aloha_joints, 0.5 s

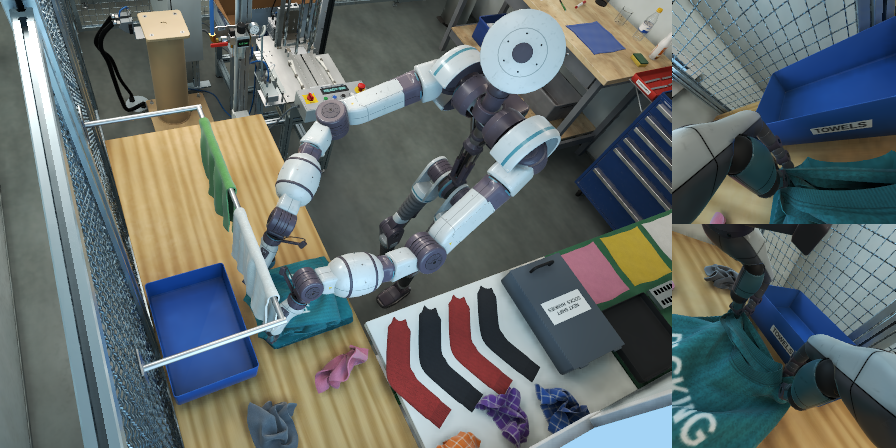R joints 76 15 -86 56 58 -46 29, 880 22 89, -4 -1 -100, 93 37 -4, 2, tips 25 63 150, 29 87 154, 6 85 153. L joints 56 9 -23 51 3 -67 36, 932 221 87, -3 -1 -100, -93 -37 3, 0, tips 15 -46 153, 31 -62 154, 4 -63 156. Torso joints 568. Base. Camera 1316 677 1669, -42 -38 -82, -84 51 19
[0.984, 0.159, -0.393, 0.890, 0.053, -1.168, 0.622, 0.00, 0.015, -0.046, 0.153, 0.031, -0.062, 0.154, 0.004, -0.063, 0.156, 1.335, 0.260, -1.503, 0.978, 1.014, -0.801, 0.501, 0.02, 0.025, 0.063, 0.150, 0.029, 0.087, 0.154, 0.006, 0.085, 0.153, 0.568, 0.000, 0.000, 0.000]

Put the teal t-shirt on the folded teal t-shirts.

[0.972, 0.164, -0.395, 0.895, 0.056, -1.143, 0.612, 0.00, 0.025, -0.080, 0.139, 0.028, -0.043, 0.145, 0.007, -0.050, 0.148, 1.326, 0.261, -1.506, 0.985, 0.976, -0.791, 0.545, 0.00, 0.025, 0.084, 0.139, 0.030, 0.069, 0.149, 0.006, 0.080, 0.151, 0.568, 0.000, 0.000, 0.000]
